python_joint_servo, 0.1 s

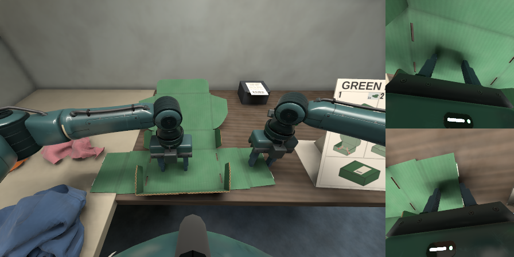R joints 80 54 -89 112 84 -83 56, 423 -214 21, 1 6 -100, 4 -100 -6, 47. L joints 78 26 -88 105 79 -90 80, 410 58 15, 0 0 -100, 4 -100 0, 59. Torso joints 309. Base. Head 0 42. Camera 111 0 444, 75 0 -67, 0 -100 0
right.servo_j([1.399, 0.945, -1.545, 1.948, 1.458, -1.445, 0.969])
right.gripper.move(0.047)
left.servo_j([1.369, 0.456, -1.534, 1.827, 1.382, -1.566, 1.405])
left.gripper.move(0.059)
torso.move(0.309)
base.move(0.000, 0.000, 0.000)
head.move(0.000, 0.733)

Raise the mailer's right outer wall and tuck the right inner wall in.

right.servo_j([1.438, 0.959, -1.558, 1.996, 1.446, -1.416, 1.005])
right.gripper.move(0.046)
left.servo_j([1.349, 0.451, -1.548, 1.812, 1.361, -1.540, 1.394])
torso.move(0.308)
head.move(0.002, 0.731)
